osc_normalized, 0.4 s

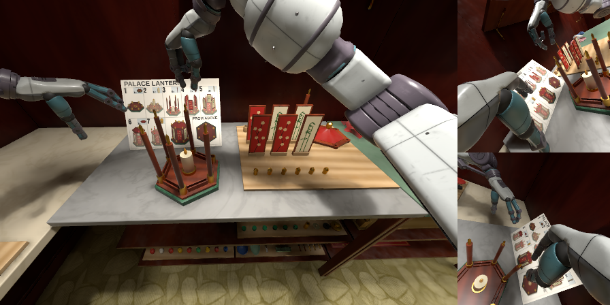R 764 111 307, 1 2 -100, 57 82 2, 12, tips 22 35 153, 23 80 155, 9 54 91. L 725 396 206, 25 -24 -94, -66 66 -35, 119, tips 22 14 152, 30 -130 154, 6 -130 154. Base. Head -1 39. Camera 266 -1 432, 78 -2 -63, -2 -100 0

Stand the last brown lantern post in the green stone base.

[0.160, -0.508, 0.197, -0.001, 0.002, -0.149, 0.79, 0.000, 0.000, 0.000, 0.000, 0.000, 0.000, 0.000, 0.001, 0.010, 0.000, 0.000, 0.000, 0.000, 0.000, 0.000, -1.00, 0.000, 0.000, 0.000, 0.000, 0.000, 0.000, 0.000, 0.000, 0.000, 0.000, 0.000, 0.000, 0.000, 0.000]
